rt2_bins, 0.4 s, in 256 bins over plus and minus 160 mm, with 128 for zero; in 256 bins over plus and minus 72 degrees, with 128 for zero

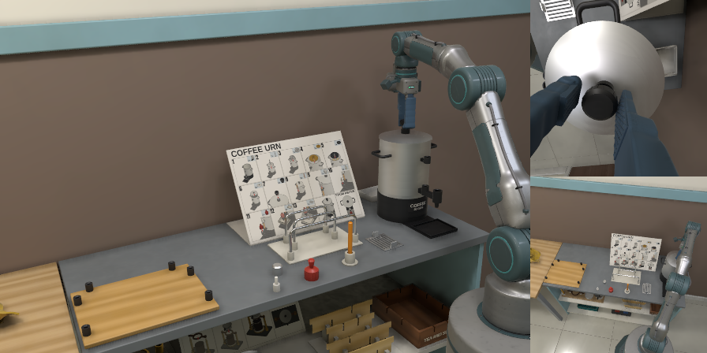R 628 -113 1129, 0 -1 -100, 93 -36 0, 44. Base. Camera -736 950 1550, 87 -37 -33, -40 -92 -4

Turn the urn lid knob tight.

0 126 141 128 128 129 214 132 128 128 128
